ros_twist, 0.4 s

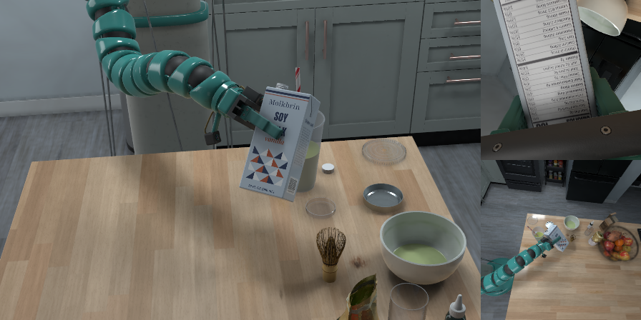R 787 266 222, 71 68 -21, -61 43 -67, 57. Camera 1893 148 928, -83 3 -56, 6 100 -4

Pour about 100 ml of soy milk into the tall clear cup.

twist: {linear: {x: -0.056, y: 0.102, z: 0.009}, angular: {x: -0.26, y: -0.35, z: 0.49}}
gripper: {position: 0.046}
